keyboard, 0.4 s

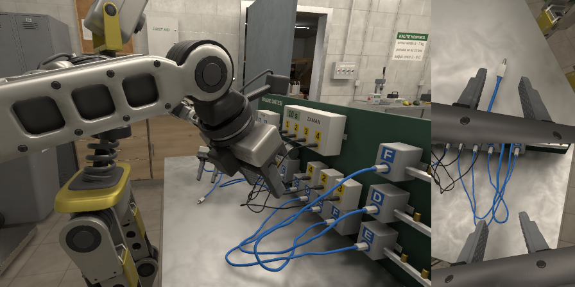R 79 161 324, 47 81 36, 60 0 -80, 45. L -32 365 761, -24 74 -63, -94 -1 35, 47. Base. Camera 445, 0 29 96, 100 -1 0

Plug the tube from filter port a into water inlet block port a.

L> a7 f37 s20 e5 l1 x20
